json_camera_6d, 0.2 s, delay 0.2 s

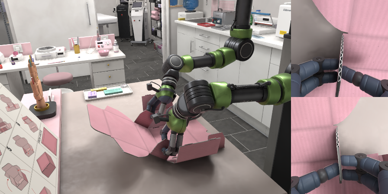R 21 87 1020, -49 85 19, -28 -36 89, 0, tips 0 -6 128, 12 8 131, -12 9 129. L 65 179 823, -28 92 28, -28 -36 89, 0, tips 0 7 128, 12 -8 129, -12 -8 130. Base. Camera 527, -5 -92 -39
{"right": {"position": [0.021, 0.087, 1.020], "rotation": [-0.824, -0.386, -0.414, -0.279, -0.361, 0.890], "gripper": 0.000, "thumb": [0.000, -0.006, 0.128], "index": [0.012, 0.008, 0.131], "middle": [-0.012, 0.009, 0.129]}, "left": {"position": [0.065, 0.179, 0.823], "rotation": [-0.919, -0.168, -0.358, -0.281, -0.360, 0.889], "gripper": 0.000, "thumb": [0.000, 0.007, 0.128], "index": [0.012, -0.008, 0.129], "middle": [-0.012, -0.008, 0.130]}, "base": [0.000, 0.000, 0.000]}

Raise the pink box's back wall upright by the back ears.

{"right": {"position": [0.033, 0.097, 1.027], "rotation": [-0.731, -0.523, -0.438, -0.281, -0.355, 0.892], "gripper": 0.000, "thumb": [0.000, 0.003, 0.123], "index": [0.012, -0.003, 0.124], "middle": [-0.012, 0.001, 0.125]}, "left": {"position": [0.074, 0.180, 0.828], "rotation": [-0.926, -0.142, -0.350, -0.282, -0.358, 0.890], "gripper": 0.000, "thumb": [0.000, -0.003, 0.122], "index": [0.012, 0.001, 0.124], "middle": [-0.012, 0.000, 0.126]}, "base": [0.000, 0.000, 0.000]}
